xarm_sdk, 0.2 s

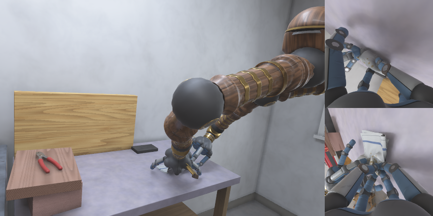R 550 244 921, -5 73 -68, -71 -50 -49, 1, tips 0 -9 180, 10 -1 180, -2 11 179, -14 4 179. L 531 337 917, 53 -42 -74, -58 45 -67, 0, tips 0 -1 178, 116 0 177, -1 -19 181, -115 0 177. Camera -236 1004 1385, 80 -57 -16, -56 -82 11
right.set_servo_cartesian([550.0, 243.9, 920.5, -143.9, 33.0, -33.0])
right.set_gripper_position(5)
right.move_thumb(0.0, -9.3, 180.0)
right.move_index(9.8, -1.1, 179.7)
right.move_middle(-2.2, 11.4, 179.5)
right.move_ring(-13.5, 3.8, 179.2)
left.set_servo_cartesian([531.3, 337.3, 917.3, -137.6, -0.1, -128.0])
left.set_gripper_position(0)
left.move_thumb(0.0, -1.4, 178.4)
left.move_index(116.0, 0.0, 176.6)
left.move_middle(-1.3, -19.5, 181.4)
left.move_ring(-115.2, 0.0, 177.0)

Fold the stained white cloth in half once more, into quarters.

right.set_servo_cartesian([545.6, 244.4, 916.7, -143.9, 32.9, -32.9])
right.set_gripper_position(0)
right.move_thumb(0.0, 23.3, 155.9)
right.move_index(-33.9, 0.2, 142.9)
right.move_middle(-0.3, -31.4, 142.8)
right.move_ring(29.8, -0.4, 143.5)
left.set_servo_cartesian([525.1, 337.0, 912.7, -136.5, -0.1, -127.7])
left.move_thumb(0.0, -31.7, 157.0)
left.move_index(115.7, 0.0, 176.7)
left.move_middle(-0.2, 28.4, 143.1)
left.move_ring(-115.8, 0.0, 177.2)
